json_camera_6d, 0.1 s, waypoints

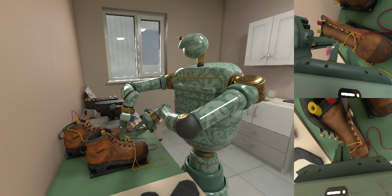R -126 192 711, -19 98 12, 1 -12 99, 4. L -68 195 743, -80 58 -15, 48 77 42, 26. Base. Camera 1280, -3 -97 -22
{"right": {"position": [-0.126, 0.192, 0.711], "rotation": [-0.983, -0.185, -0.016, 0.006, -0.121, 0.993], "gripper": 0.004}, "left": {"position": [-0.068, 0.195, 0.743], "rotation": [-0.358, -0.263, 0.896, 0.484, 0.768, 0.419], "gripper": 0.026}, "base": [0.000, 0.000, 0.000]}

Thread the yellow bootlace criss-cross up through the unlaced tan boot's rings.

{"right": {"position": [-0.129, 0.193, 0.727], "rotation": [-0.940, -0.066, 0.336, 0.340, -0.071, 0.938], "gripper": 0.000}, "left": {"position": [-0.069, 0.194, 0.743], "rotation": [-0.355, -0.259, 0.898, 0.489, 0.767, 0.415], "gripper": 0.026}, "base": [0.000, 0.000, 0.001]}
